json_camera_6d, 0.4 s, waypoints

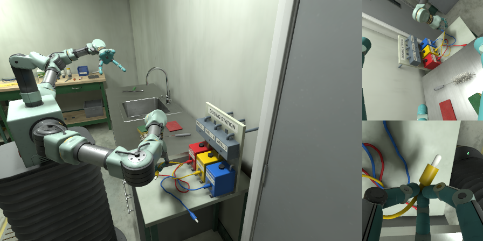R -113 224 922, -3 95 31, -100 -5 7, 0, tips 0 -13 144, 7 4 143, -2 2 146. L -398 -325 1172, 58 64 -51, -80 58 -18, 142, tips 0 82 147, 71 -41 147, -71 -41 147. Base. Camera 1580, -2 -91 -42
{"right": {"position": [-0.113, 0.224, 0.922], "rotation": [-0.084, 0.303, -0.949, -0.996, -0.051, 0.071], "gripper": 0.000, "thumb": [0.000, -0.013, 0.144], "index": [0.007, 0.004, 0.143], "middle": [-0.002, 0.002, 0.146]}, "left": {"position": [-0.398, -0.325, 1.172], "rotation": [-0.182, -0.510, -0.841, -0.797, 0.578, -0.178], "gripper": 0.142, "thumb": [0.000, 0.082, 0.147], "index": [0.071, -0.041, 0.147], "middle": [-0.071, -0.041, 0.147]}, "base": [0.000, 0.000, 0.000]}

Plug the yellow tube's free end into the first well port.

{"right": {"position": [-0.096, 0.163, 0.937], "rotation": [0.470, 0.299, -0.830, -0.882, 0.201, -0.427], "gripper": 0.027, "thumb": [0.000, 0.010, 0.130], "index": [-0.019, -0.011, 0.122], "middle": [0.028, -0.016, 0.115]}, "left": {"position": [-0.399, -0.325, 1.171], "rotation": [-0.183, -0.509, -0.841, -0.796, 0.579, -0.177], "gripper": 0.142, "thumb": [0.000, 0.082, 0.147], "index": [0.071, -0.041, 0.147], "middle": [-0.071, -0.041, 0.147]}, "base": [0.000, 0.000, 0.000]}
